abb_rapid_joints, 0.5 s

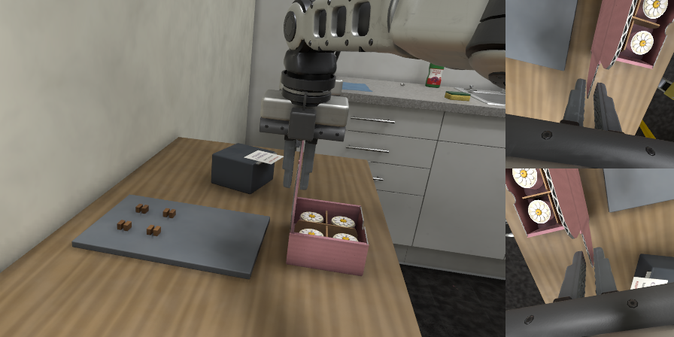R joints 103 6 -102 47 -68 89 -66, 567 -41 163, -3 10 -99, 96 28 0, 12. L joints 112 33 -109 83 -68 80 -28, 512 155 163, 3 -10 -99, -96 -28 0, 12. Torso joints 364. Base. Camera 348 676 374, 38 -86 -35, -90 -43 7
T_ROB_R: MoveAbsJ [102.7,5.7,-101.7,47.2,-68.3,88.9,-65.6], vmax, fine, tool0;
T_ROB_R: g_MoveTo 12.2;
T_ROB_L: MoveAbsJ [111.7,33.2,-109.4,83.3,-68.5,80.2,-28.1], vmax, fine, tool0;
T_ROB_L: g_MoveTo 12.4;
Set_torso [364.5];
Set_base [0.0,0.0,0.0];

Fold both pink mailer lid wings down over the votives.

T_ROB_R: MoveAbsJ [102.3,5.8,-101.8,47.7,-68.4,88.4,-65.5], vmax, fine, tool0;
T_ROB_R: g_MoveTo 9.2;
T_ROB_L: MoveAbsJ [111.3,33.2,-109.6,83.6,-68.8,79.6,-27.8], vmax, fine, tool0;
T_ROB_L: g_MoveTo 9.4;
